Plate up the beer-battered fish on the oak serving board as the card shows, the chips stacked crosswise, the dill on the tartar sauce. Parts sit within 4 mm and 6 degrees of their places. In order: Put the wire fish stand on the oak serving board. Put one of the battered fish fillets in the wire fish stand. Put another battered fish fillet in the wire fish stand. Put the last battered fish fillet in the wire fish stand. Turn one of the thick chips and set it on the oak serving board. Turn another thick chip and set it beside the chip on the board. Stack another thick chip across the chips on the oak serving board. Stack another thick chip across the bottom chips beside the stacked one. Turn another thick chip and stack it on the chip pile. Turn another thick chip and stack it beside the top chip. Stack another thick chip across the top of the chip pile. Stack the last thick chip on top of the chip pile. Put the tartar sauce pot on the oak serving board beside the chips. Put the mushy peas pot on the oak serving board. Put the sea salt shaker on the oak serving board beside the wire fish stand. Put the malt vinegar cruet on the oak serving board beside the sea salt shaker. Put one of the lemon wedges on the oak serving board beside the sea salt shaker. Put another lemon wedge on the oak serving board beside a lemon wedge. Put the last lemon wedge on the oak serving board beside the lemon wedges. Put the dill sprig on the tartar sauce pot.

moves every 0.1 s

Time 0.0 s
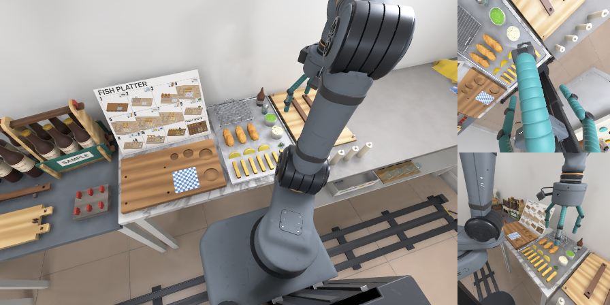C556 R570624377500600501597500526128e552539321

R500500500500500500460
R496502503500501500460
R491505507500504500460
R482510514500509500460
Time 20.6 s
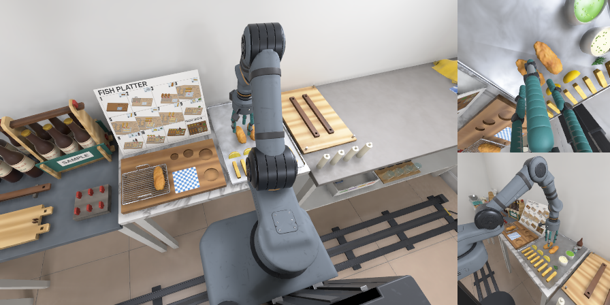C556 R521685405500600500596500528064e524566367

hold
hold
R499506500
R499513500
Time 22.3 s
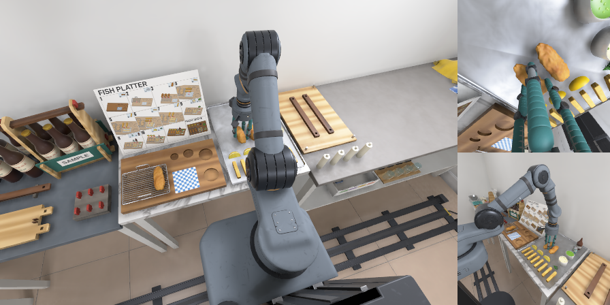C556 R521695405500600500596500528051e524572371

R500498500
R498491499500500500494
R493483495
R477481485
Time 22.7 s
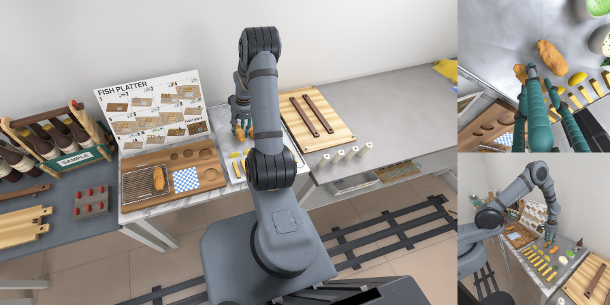C556 R518690403500600501596500528049e523569369

R462483474
R452487468
R448491465
R448493464
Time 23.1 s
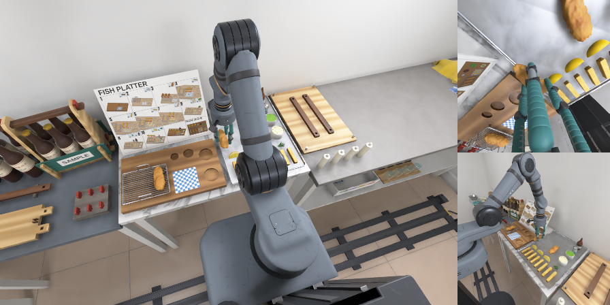C556 R497684389500600501596499528049e509561359

R448493465
R448492464
R448492464
R448492465
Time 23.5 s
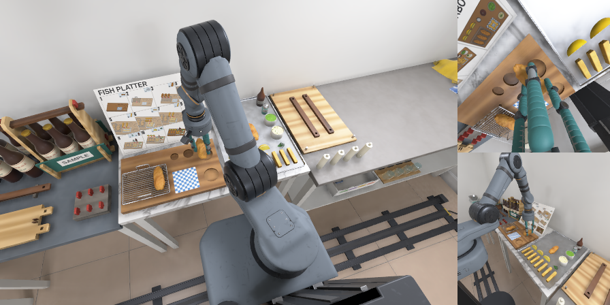C556 R473681374500600501596499528049e492557348

R448493464
R447493465
R448493465
R448492465
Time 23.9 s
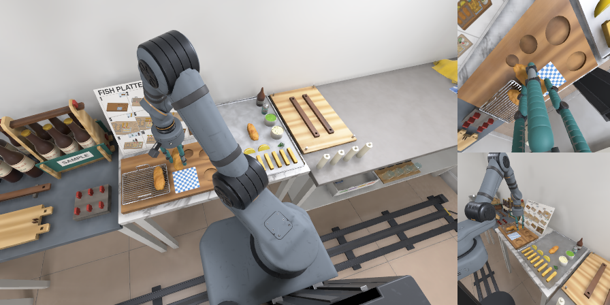C556 R450678358501600500596499528049e477556335

R447492465
R447494465
R449497466
R457506471
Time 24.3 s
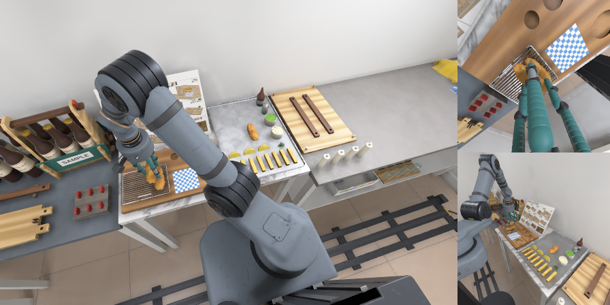C556 R427676343501600500596499528049e463558323

R467516478
R482518489
R495514497
R501507501
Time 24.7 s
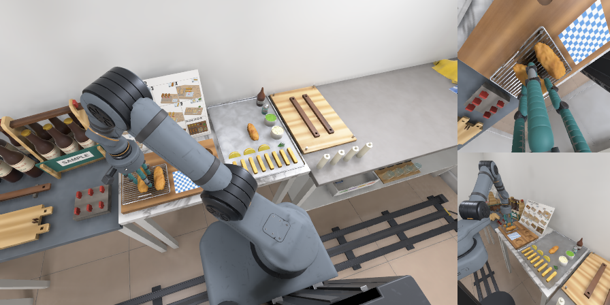C556 R421683339500600500596500528049e455564320

R502502501500500501500
hold
R500500500
hold
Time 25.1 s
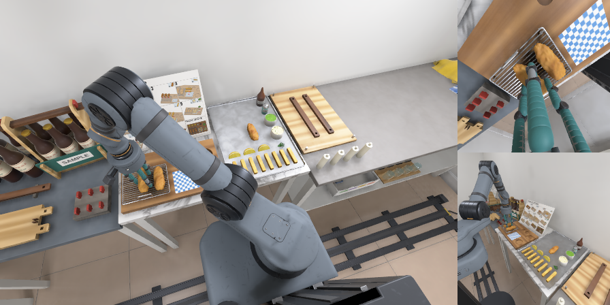C556 R421683339500600500596500528049e455564321

hold
R501503500500501500500
R501507499500503500500
R500508499
R500506500
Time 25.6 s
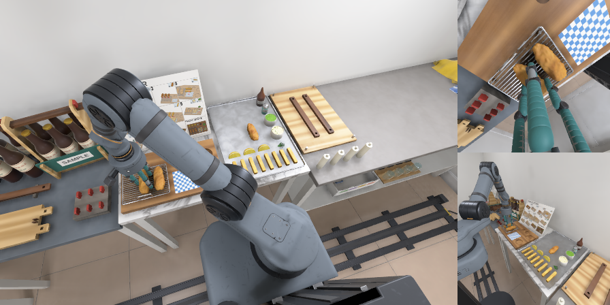C556 R421686339500600500597500525049e454566321

hold
R500501500
hold
hold
R500501500500500500514
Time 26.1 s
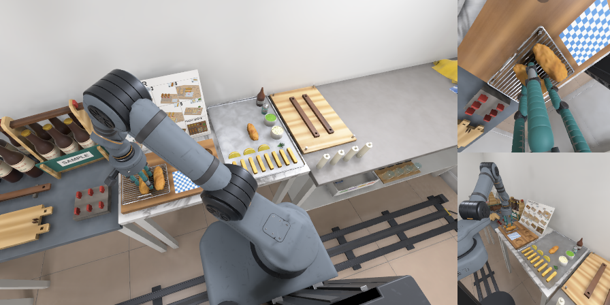C556 R421686339500600500597500525049e454566321

hold
hold
hold
R500500500
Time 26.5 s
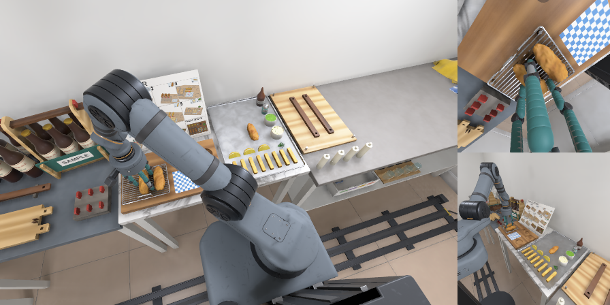C556 R421686339500600500597500525063e454566321

hold
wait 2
R500490500
R504481502
R519477511
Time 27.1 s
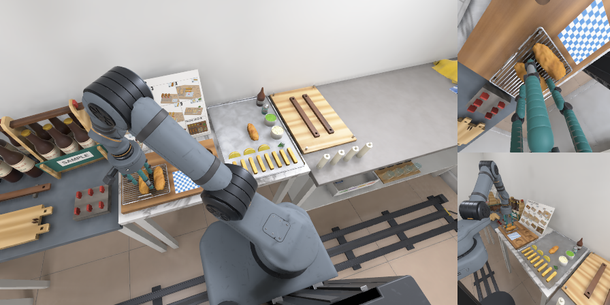C556 R421682339499600500597501525063e456563320

R535479522
R547487530
R553496533
R554501534499499499500
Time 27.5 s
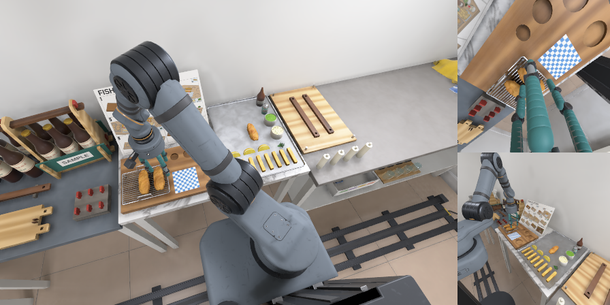C556 R440676351499600500597501525063e470556328

R554501534
R555500534
R555501534
R555501534
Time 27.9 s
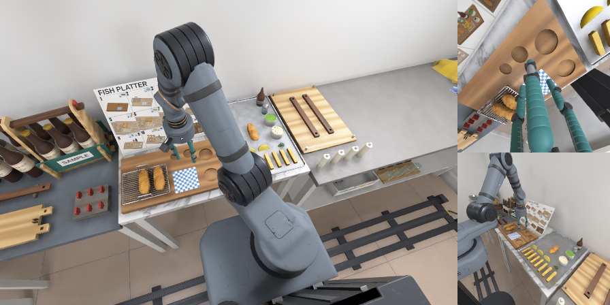C556 R465677366499600499596501526063e486554339

R554501534
R554500534
R554500534501499499500
R555501534
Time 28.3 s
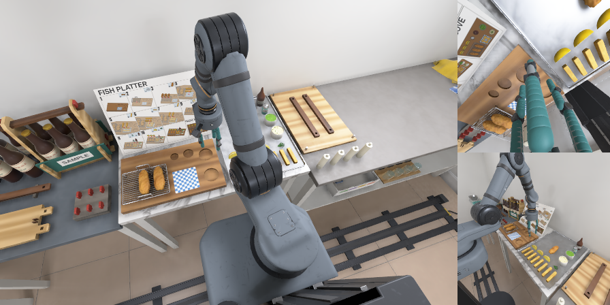C556 R489677380500600500596500527063e503554349

R554501534
R555501534500500500500
R555500534
R554501534
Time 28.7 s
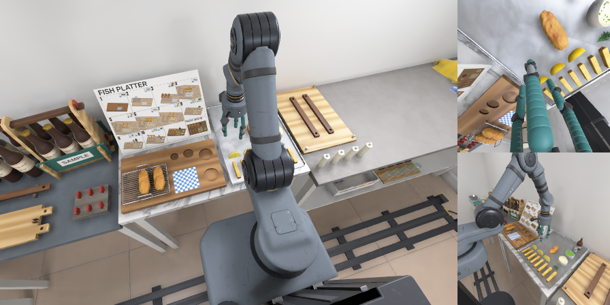C556 R514677395499600500596501528063e520558358

R553503534
R546510530
R537516524
R521517513501499499500
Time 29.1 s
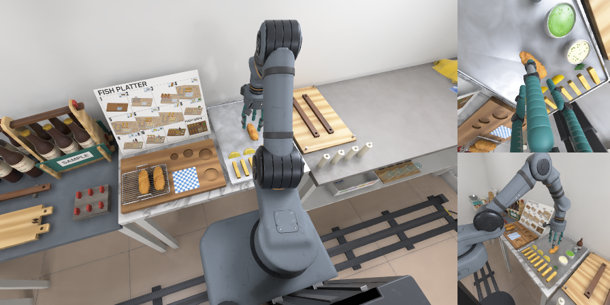C556 R532680407499600499596501528063e534565367

R507514504
R499508500
R498502500
hold
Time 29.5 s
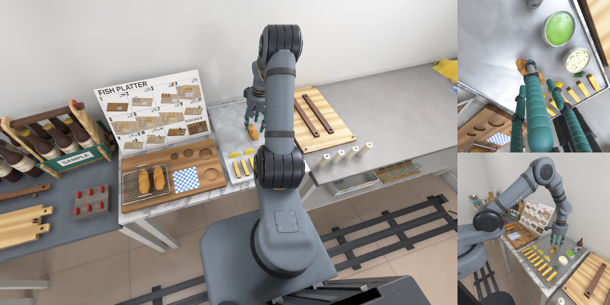C556 R536685409500600500596500529063e535568369

hold
hold
hold
R499507500
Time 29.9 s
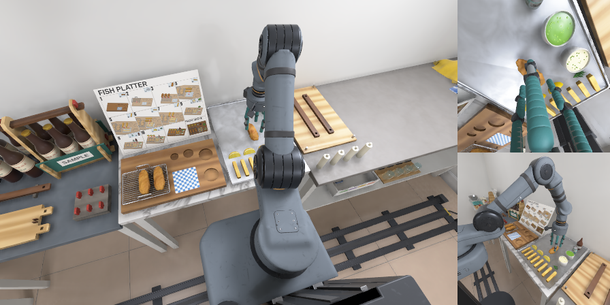C556 R536685409500600500596500528063e535568369

R500514500500501501500
R500517501
R500517501500500500500
R499514500
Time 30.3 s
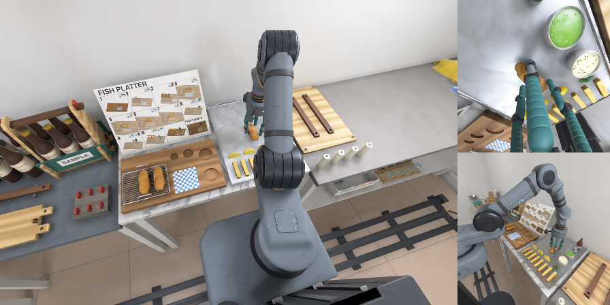C556 R536693409500600500596500528063e535572372

R500510500
R500505500
hold
hold
hold
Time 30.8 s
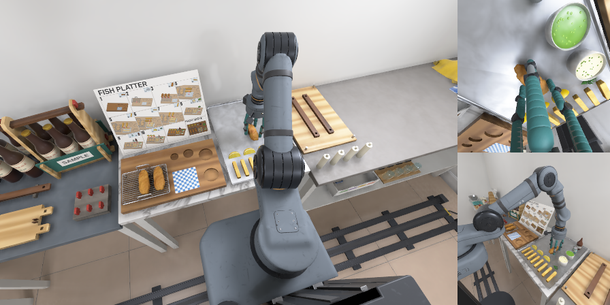C556 R536695409500600500596500528063e535574373

R500500500500500500482
hold
hold
hold
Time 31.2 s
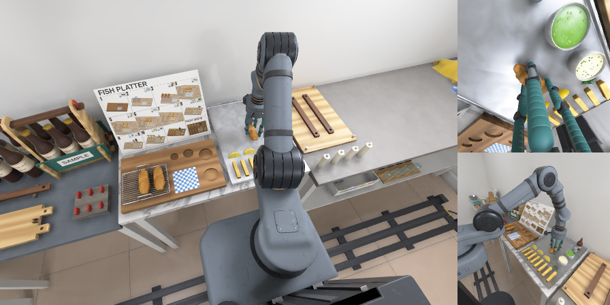C556 R536695409500600500596500528052e535574373

hold
R500498500
R498490499
R494482496
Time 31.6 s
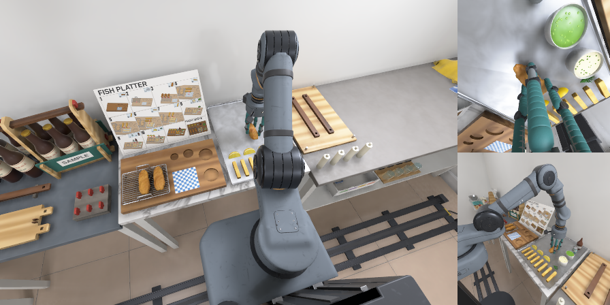C556 R536693409500600500596500528049e535573372

R478479487500500500495
R461480477
R449486470
R445491467
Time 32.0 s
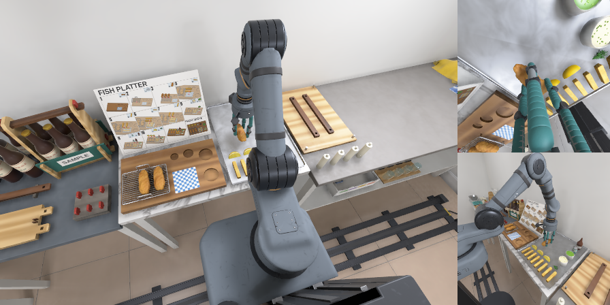C556 R517685399500600501596500528049e524563365

R445494467
R445494467
R445494467
R445494467
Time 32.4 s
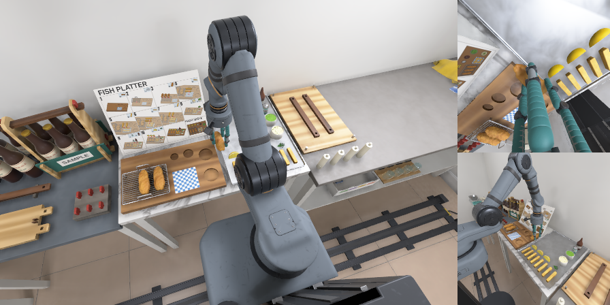C556 R493682384500600500596500528049e506558356

R445494467
R445494467
R445493468
R445494468
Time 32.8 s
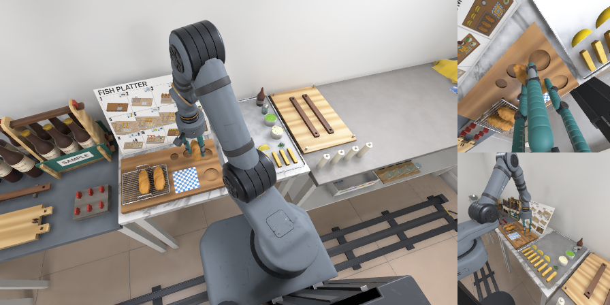C556 R468679370500600500596500527049e489556345

R444494468
R444494468
R445494468
R445494467
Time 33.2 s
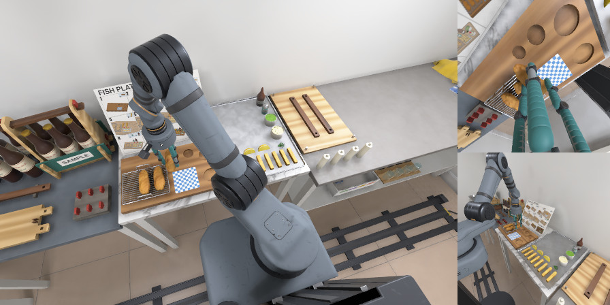C556 R446677358500600500596500528049e474557333

R445494467
R444494468
R444496468
R446500469
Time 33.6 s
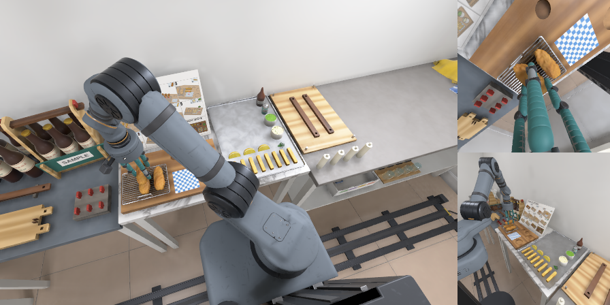C556 R418674342500600499596500528049e459561322

R456511474
R467521481
R482521491
R495515499
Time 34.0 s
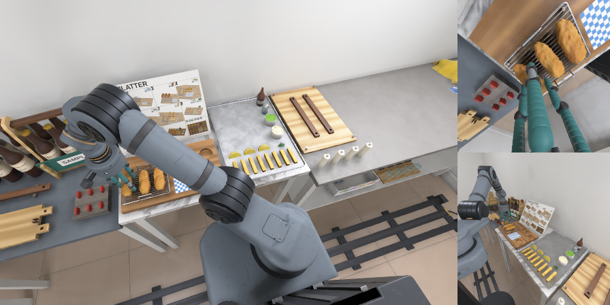C556 R406682335500600500596500528049e448570317

R501507501
R502502501
hold
hold
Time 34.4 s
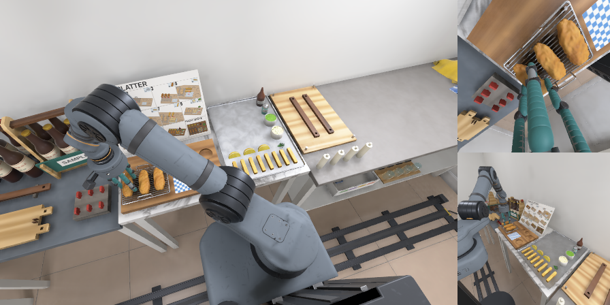C556 R406683335499600499596501528049e448571317

hold
R501503500500501499500
R501507500501502499500
R500508500501502500500
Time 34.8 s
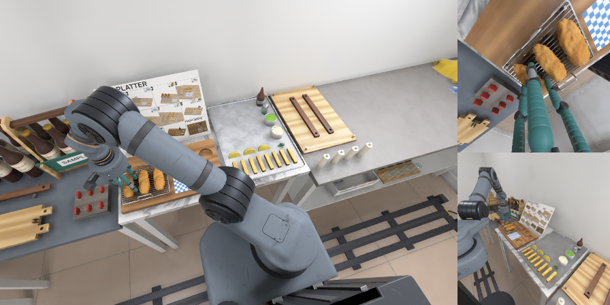C556 R407686335500600500597500526049e447572317

R500506500
R501503500
hold
hold
R499500500500500500500
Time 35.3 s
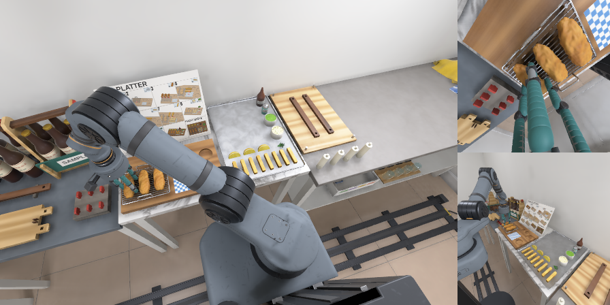C556 R407686335500600500597500525049e447572317

hold
hold
hold
R501500500500500500514
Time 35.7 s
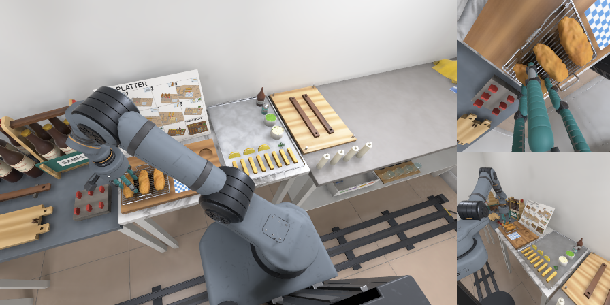C556 R406686335500600500597500525049e447572317

hold
hold
hold
hold
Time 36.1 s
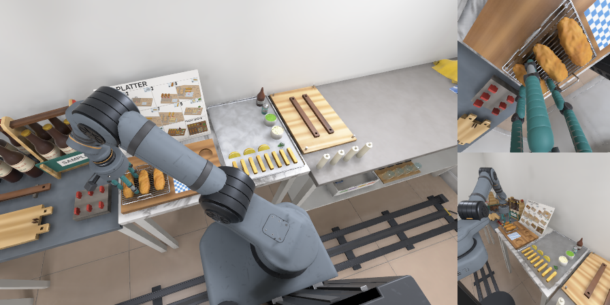C556 R407686335500600500597500525063e447572317

R500497500
R501491500500500499500
R501487500
R500486500
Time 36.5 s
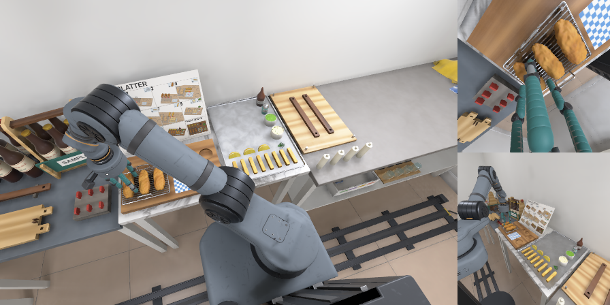C556 R407682335500600500597500525063e448570317

R500490500
R500496500
hold
hold
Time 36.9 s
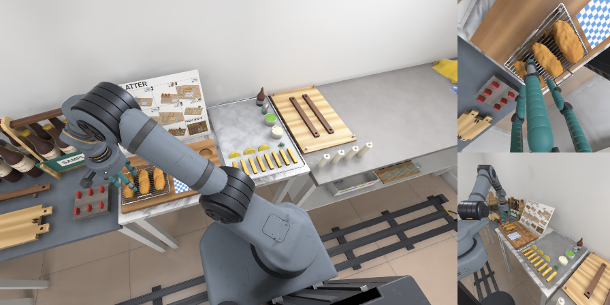C556 R407680335500600500597500525063e449569316

R506493501500500500471
R514487503
R531488507
R548494510
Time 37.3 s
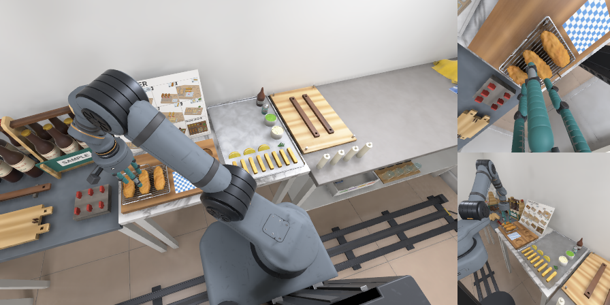C556 R414676336500600500597500525050e454563317

R558499513
R562501513
R563502513
R563502513499499499500
